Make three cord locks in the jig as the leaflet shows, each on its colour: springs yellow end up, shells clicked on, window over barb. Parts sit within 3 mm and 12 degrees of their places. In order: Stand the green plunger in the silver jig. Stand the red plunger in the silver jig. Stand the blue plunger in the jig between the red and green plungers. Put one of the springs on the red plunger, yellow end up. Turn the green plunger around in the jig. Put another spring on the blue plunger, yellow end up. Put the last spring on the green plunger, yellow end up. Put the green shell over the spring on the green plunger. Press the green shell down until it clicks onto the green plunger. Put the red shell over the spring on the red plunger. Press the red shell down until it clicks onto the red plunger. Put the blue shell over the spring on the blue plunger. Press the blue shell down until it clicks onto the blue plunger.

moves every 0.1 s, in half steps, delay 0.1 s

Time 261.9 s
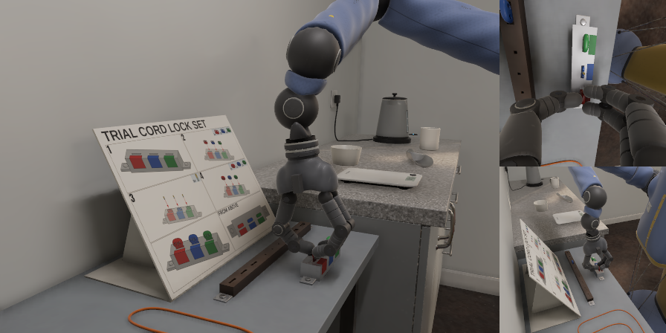C510 R527573429516598492588482456000t500488658i515510660m485510660e569444521

Rt500503499i500496498m500496498
Rt500501500i500499500m500499500
Rt500498500i500502500m500502500
Rt500497500i500503500m500503500
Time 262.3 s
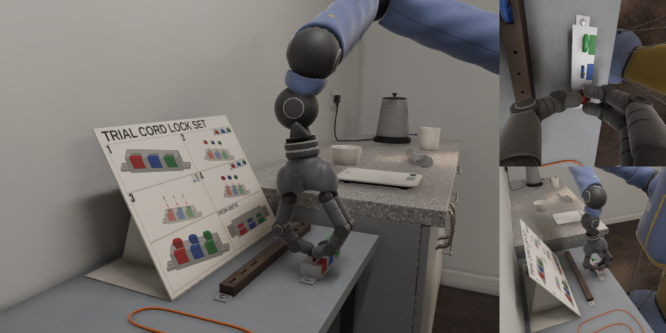C510 R527573429516598492588482456000t500487659i515510660m485510660e569444521

Rt500496500i500505500m500505500
Rt500495500i500506500m500506500
hold
hold
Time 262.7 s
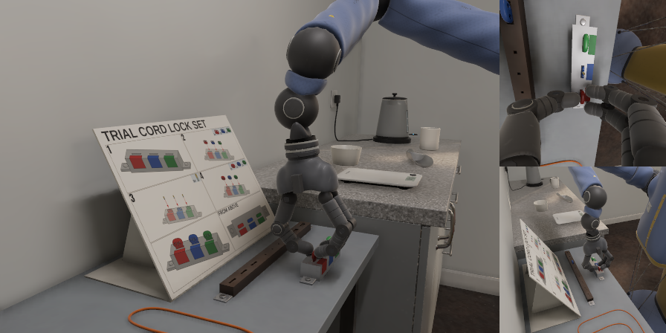C510 R527573429516598492588482456009t500483659i515515660m485515660e569444521

hold
hold
R501496498
R501490498
R502482497
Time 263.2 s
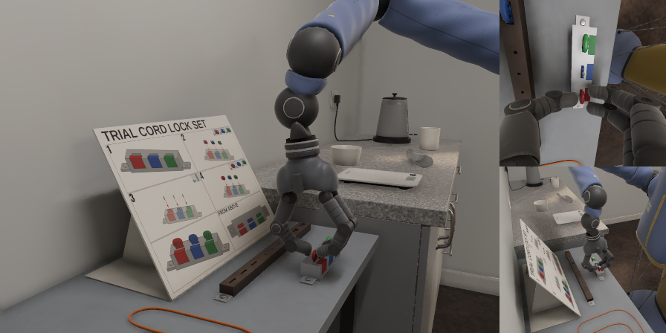C510 R527572430516598492588482456014t500481659i515517660m485517660e569444521

R506474494
R516478489502500501500
R525488482
R525500482
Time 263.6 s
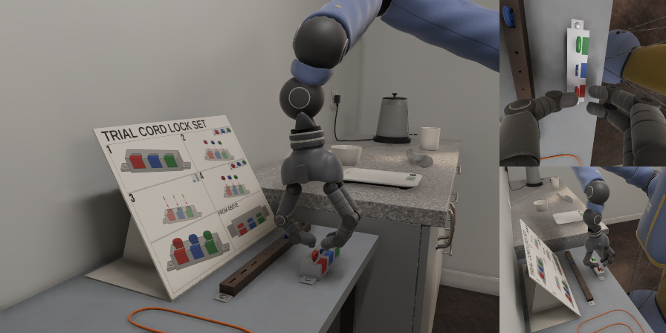C510 R529568428515599492588483456014t500481659i515517660m485517660e571441521

R517506487
hold
R502500497
hold
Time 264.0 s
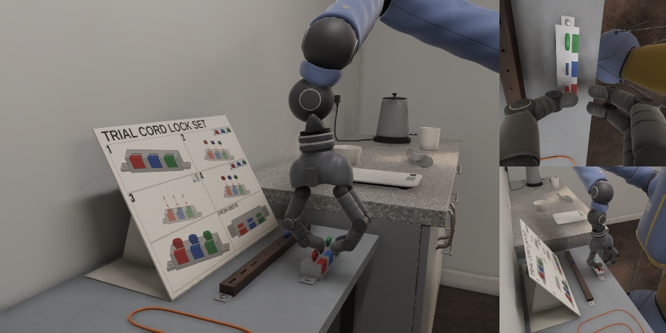C510 R533569426515599492588483456014t500481659i515517660m485517660e570441521

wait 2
R499502497e499498497
R499506497
R501508498
R501508498
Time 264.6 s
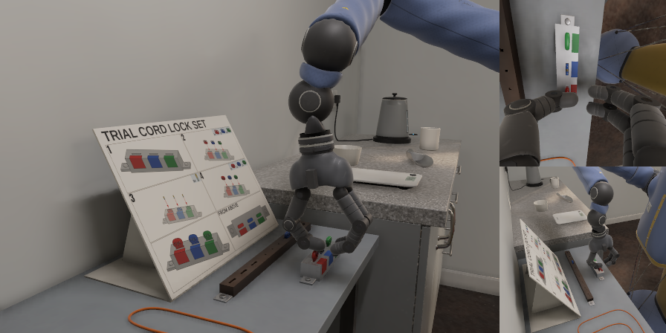C510 R532570426515599492588483456013t500482658i515517660m485517660e570441520

R501510498
R501512498t500498502
R501514498
R502518497t500496504
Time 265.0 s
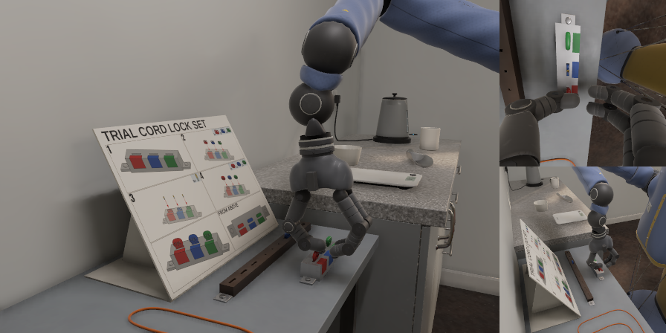C510 R532571426514599493588484456011t500484655i515517660m485517660e570442520

R504520498t500495505
R504522498t500493507
R502498497499500497500t500492509
Rt500491510
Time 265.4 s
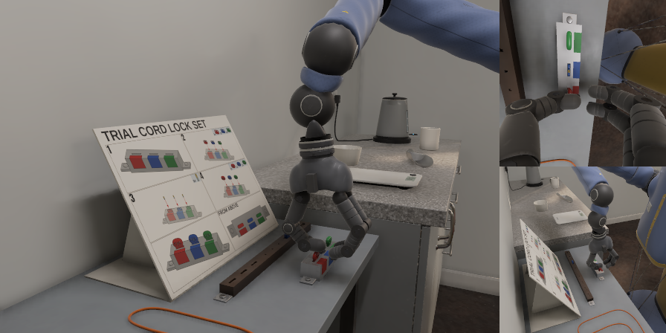C510 R532571427513599493588485456009t500485654i515517660m485517660e569442520

Rt500492507
hold
hold
Rt500493505
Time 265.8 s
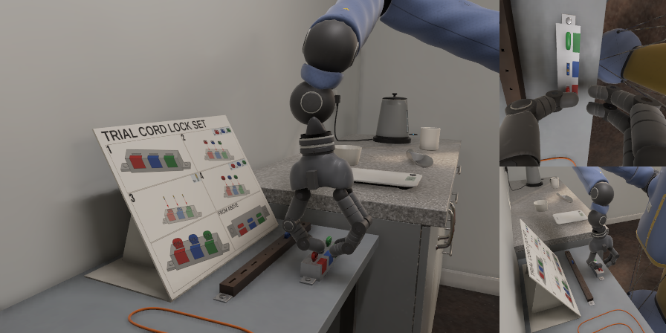C510 R532570426514599493588484456013t500482659i515517660m485517660e570442520

R502504497
R502496497
R499490506t500493505
R491486527502500501500t500495503
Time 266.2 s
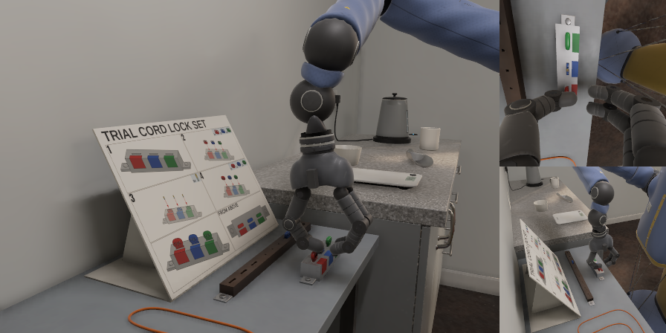C510 R532569426514599493588484456017t500478662i515517660m485517660e570441520

R482488550505500508500t500498501
R474492568508500514500t500503498
R469496579509500519500t500505496e542478532
R467496587511500521500t500505496e545478534
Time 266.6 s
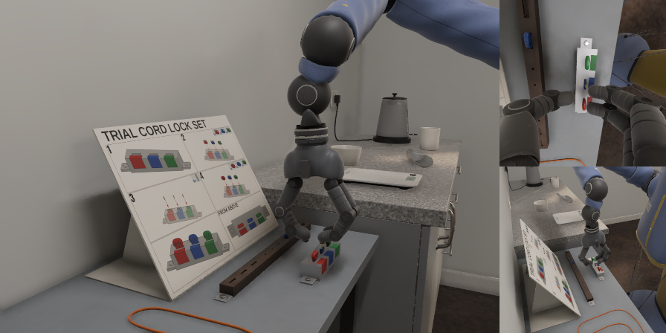C510 R527568439507600497589492455018t500477663i515517660m485517660e575439525

R469498588511500521500e544486535
R468502586512500523500t500502498e541492536
R471508576511500521500e533500531
R477516558507500511500e519512527
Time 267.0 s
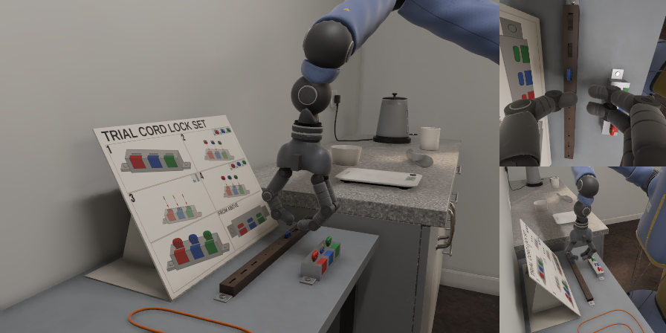C510 R520568458491600504589510455014t500481659i515517660m485517660e585435532

R484524539504500505500e507518520
R491522520502500504500
R498516503
hold
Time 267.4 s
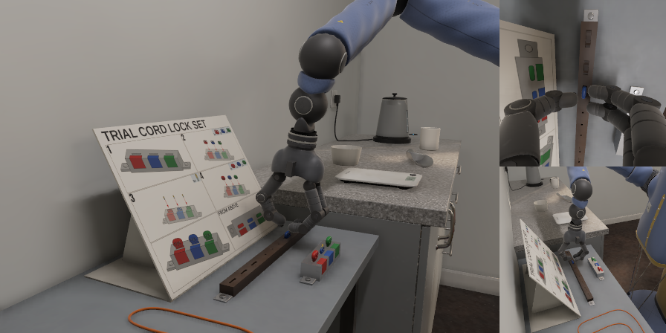C510 R517573466487599506589514456014t500481658i515517660m485517660e587437536

hold
hold
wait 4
R500502496
R500506496
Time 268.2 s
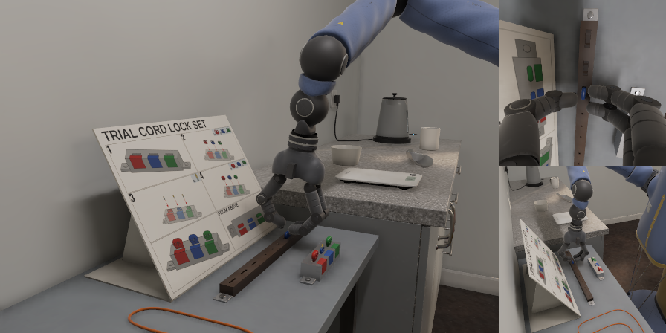C510 R517573466487599506588514456014t500481658i515517660m485517660e587438536

R501510498
R501510498
R501510498
R499508497
